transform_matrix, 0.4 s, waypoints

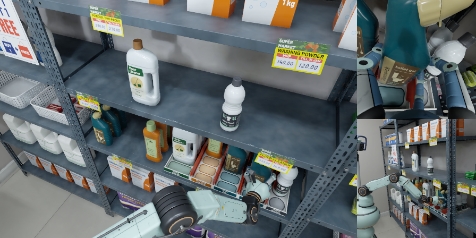R 690 -457 125, 95 -17 -27, -18 -98 0, 74, tips 0 -77 146, 19 21 148, -18 23 148. Base. Camera -39 -378 1071, 66 30 -69, 41 -91 0
matrix: 0.262 -0.177 0.949 0.690 -0.050 -0.984 -0.170 -0.457 0.964 -0.003 -0.266 0.125; gripper: 0.074; thumb: 0.000 -0.077 0.146; index: 0.019 0.021 0.148; middle: -0.018 0.023 0.148
base: 0.000 0.000 0.000

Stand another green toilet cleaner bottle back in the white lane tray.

matrix: 0.259 -0.157 0.953 0.697 -0.045 -0.988 -0.151 -0.457 0.965 -0.003 -0.263 0.119; gripper: 0.060; thumb: 0.000 -0.045 0.150; index: 0.014 -0.001 0.142; middle: -0.011 -0.001 0.142
